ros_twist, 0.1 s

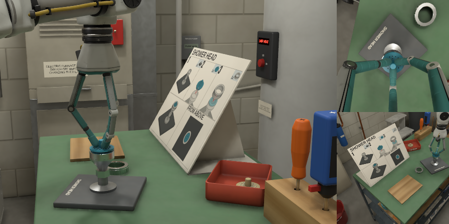R 535 -328 953, 0 0 -100, 98 -21 0, 7, tips 0 -9 199, 8 5 199, -9 6 199. Camera 403 -1213 1212, 29 93 -22, 95 -30 0

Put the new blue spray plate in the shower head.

twist: {linear: {x: 0.004, y: -0.001, z: -0.013}, angular: {x: 0.00, y: 0.00, z: 0.00}}
gripper: {position: 0.008}
thumb: {thumb_x: 0.000, thumb_y: 0.000, thumb_z: 0.000}
index: {index_x: 0.000, index_y: 0.000, index_z: 0.000}
middle: {middle_x: 0.000, middle_y: 0.000, middle_z: 0.000}
